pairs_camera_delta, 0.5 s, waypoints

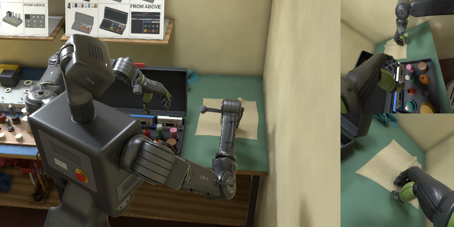R 223 73 1666, 4 80 60, 14 -60 79, 20, tips 15 29 124, 21 63 125, 4 66 126, -12 65 122, -28 67 110. L -50 -16 1554, 4 78 63, -94 24 -24, 54, tips 14 -13 124, 21 -81 125, 4 -81 126, -13 -82 122, -28 -84 109. Base. Camera 1953, -4 -77 -63

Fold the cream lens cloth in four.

R: position x=-5 y=+18 z=-18 rotation rx=-0.4 ry=-0.1 rz=+0.2 grip=-1 thumb thumb_x=+0 thumb_y=-1 thumb_z=+0 index index_x=+0 index_y=+2 index_z=+0 middle middle_x=+0 middle_y=-2 middle_z=+0 ring ring_x=+0 ring_y=+0 ring_z=+0 little little_x=+1 little_y=+1 little_z=+0 | L: position x=+0 y=+0 z=+0 grip=+1 thumb thumb_x=+0 thumb_y=+0 thumb_z=+0 index index_x=+0 index_y=+0 index_z=+0 middle middle_x=+0 middle_y=+0 middle_z=+0 ring ring_x=+0 ring_y=-1 ring_z=+0 little little_x=+0 little_y=+0 little_z=+0 | base forward=+0 left=+0 turn_left=+0.0
